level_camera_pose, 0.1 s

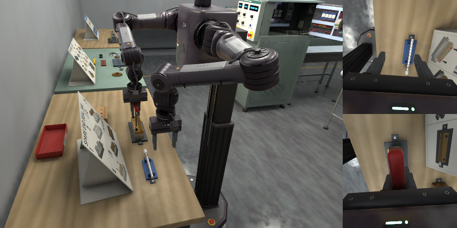R -151 582 1018, 0 100 0, -96 0 -27, 17. L -2 552 729, 0 100 1, -97 0 -26, 64. Base. Camera 725, 2 49 87, 100 -4 0
R462645504500600500404500473017 L500638432500600501403500474064 B500500500

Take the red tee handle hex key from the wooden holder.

R462646504500600500404500473000
